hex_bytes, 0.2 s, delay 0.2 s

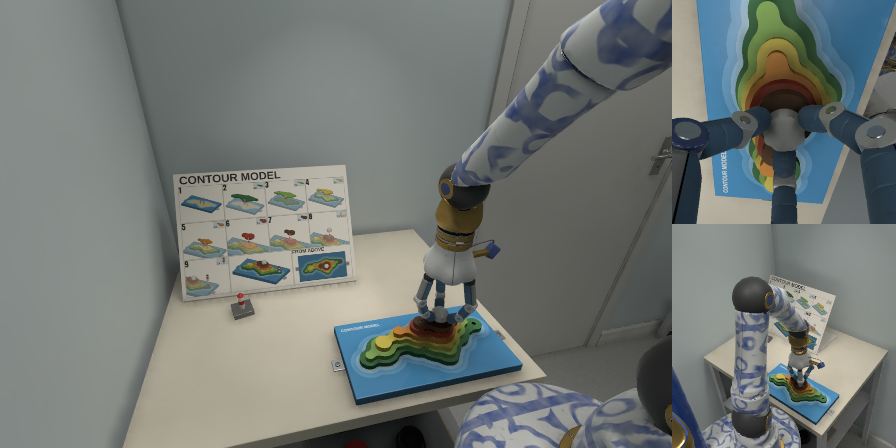R 198 433 483, 1 100 0, -17 0 -98, 24, tips 0 -19 146, 17 10 146, -17 10 146. Base. Camera 529, 0 46 89, 100 -1 0

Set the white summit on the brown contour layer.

7F88067F87F87FDD55F01800800800800800800800800800800800800
